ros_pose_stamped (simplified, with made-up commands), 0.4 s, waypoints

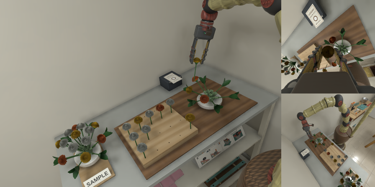R 676 46 263, -4 31 -95, -27 -92 -29, 44. Base. Camera -161 455 761, 81 -5 -59, -21 -96 -20
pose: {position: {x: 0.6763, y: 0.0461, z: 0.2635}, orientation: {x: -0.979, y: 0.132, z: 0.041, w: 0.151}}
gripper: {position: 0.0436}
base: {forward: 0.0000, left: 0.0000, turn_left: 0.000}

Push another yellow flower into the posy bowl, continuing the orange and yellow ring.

pose: {position: {x: 0.6920, y: -0.0520, z: 0.2360}, orientation: {x: -0.951, y: 0.228, z: 0.138, w: 0.154}}
gripper: {position: 0.0343}
base: {forward: 0.0001, left: -0.0001, turn_left: 0.000}
